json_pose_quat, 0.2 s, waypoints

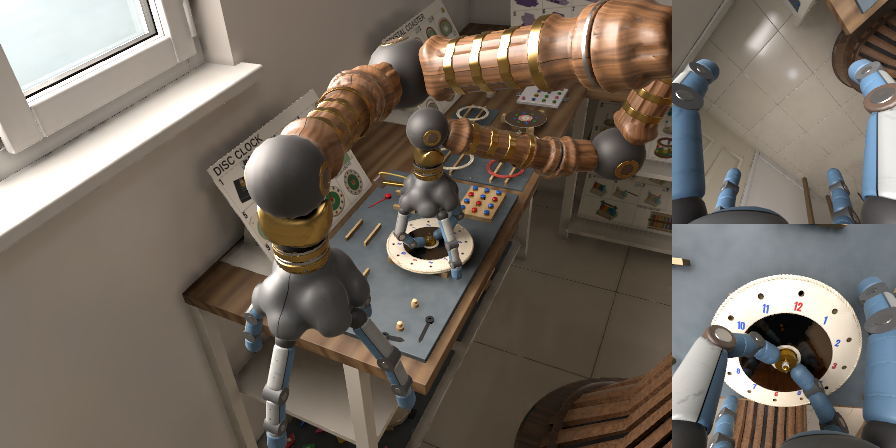R 533 -18 41, 0 0 -100, -65 -76 0, 22, tips 0 -20 163, 118 0 176, 5 21 163, -116 0 176. L 446 551 290, 0 0 -100, 0 -100 0, 195, tips 0 110 179, 110 0 179, 0 -110 179, -110 0 179. Camera 141 940 867, 45 -67 -59, -87 -48 -11
{"right": {"position": [0.533, -0.018, 0.041], "rotation": [0.002, 0.939, -0.343, 0.002], "gripper": 0.022, "thumb": [0.000, -0.020, 0.163], "index": [0.118, 0.000, 0.176], "middle": [0.005, 0.021, 0.163], "ring": [-0.116, 0.000, 0.176]}, "left": {"position": [0.446, 0.551, 0.290], "rotation": [0.000, 1.000, 0.000, -0.001], "gripper": 0.195, "thumb": [0.000, 0.110, 0.179], "index": [0.110, 0.000, 0.179], "middle": [0.000, -0.110, 0.179], "ring": [-0.110, 0.000, 0.179]}}

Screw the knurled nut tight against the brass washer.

{"right": {"position": [0.534, -0.018, 0.041], "rotation": [0.002, 0.938, -0.346, 0.002], "gripper": 0.026, "thumb": [0.000, -0.023, 0.163], "index": [0.119, 0.000, 0.176], "middle": [0.004, 0.024, 0.163]}, "left": {"rotation": [0.000, 1.000, 0.000, 0.000]}}
